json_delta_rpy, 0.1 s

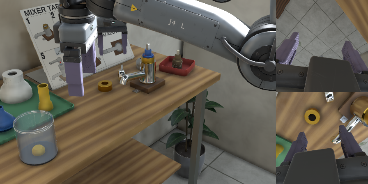R 460 -378 997, 0 0 -100, -97 -24 0, 70. L 427 114 1134, 0 0 -100, 0 -100 0, 94. Base. Camera 238 740 1453, 11 -87 -48, -99 -12 0

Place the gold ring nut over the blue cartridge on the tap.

{"right": {"position": {"x": 7.7, "y": 2.3, "z": -18.8}, "rotation": {"roll": -0.1, "pitch": -0.1, "yaw": 7.8}}}
